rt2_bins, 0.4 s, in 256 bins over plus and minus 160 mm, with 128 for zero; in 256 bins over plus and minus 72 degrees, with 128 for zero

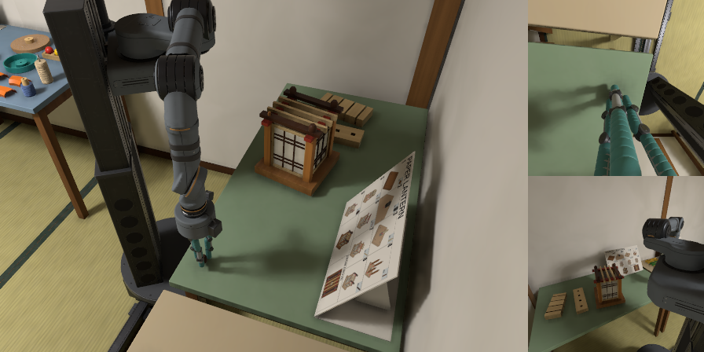R 120 -427 31, 0 -1 -100, -97 -25 0, 21. Base. Camera 115 -1142 999, 18 70 -69, 97 -24 0

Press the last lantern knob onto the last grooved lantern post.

0 171 167 182 128 128 128 255 128 128 128
